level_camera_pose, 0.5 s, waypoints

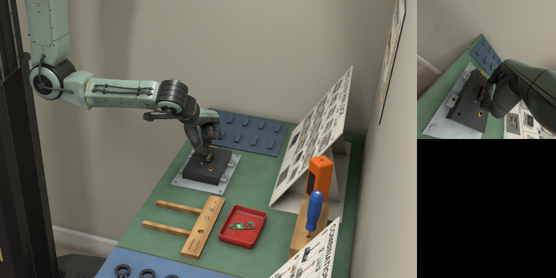R 27 835 1314, 29 95 -9, 37 -2 93, 0, tips 22 44 129, 25 66 131, 8 54 76, -14 51 67. Base. Camera 899, 2 52 86, 100 -4 0
R507709578529595491537498593000t500500500i500500500m500500500r500500500 B500500500

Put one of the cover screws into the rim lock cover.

R504712595530595496522497598000t501505497i501494497m500499500
